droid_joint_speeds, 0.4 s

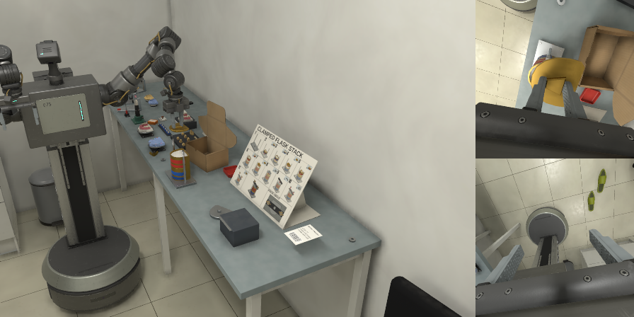R joints 142 30 -89 126 -84 53 -171, 342 -181 350, 0 0 -100, 0 -100 0, 110. L joints -18 137 19 112 -65 38 142, 424 452 254, -1 0 -100, -11 99 0, 29. Torso joints 699. Base. Camera 2198 -123 1039, -79 39 -46, 45 89 -1

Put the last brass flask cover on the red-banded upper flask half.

[0.00, 0.00, 0.01, 0.01, 0.00, 0.01, 0.01, 0.00, -0.59, -0.02, 0.26, -0.08, 0.19, -0.35, -0.01, 0.88, 0.000, 0.000, 0.000, 0.000]
